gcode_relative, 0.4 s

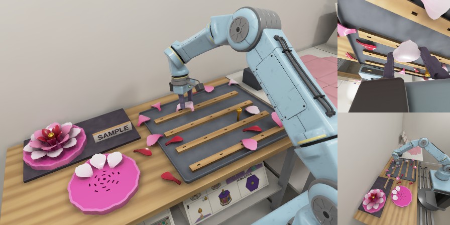R 644 30 92, -22 4 -97, 50 -86 -15, 51. Base. Camera -27 386 615, 74 -32 -59, -45 -89 -8

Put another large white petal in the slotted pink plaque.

G91 G1 X-25.8 Y73.5 Z8.7 A5.4 B-4.4 C14.4 S41.1
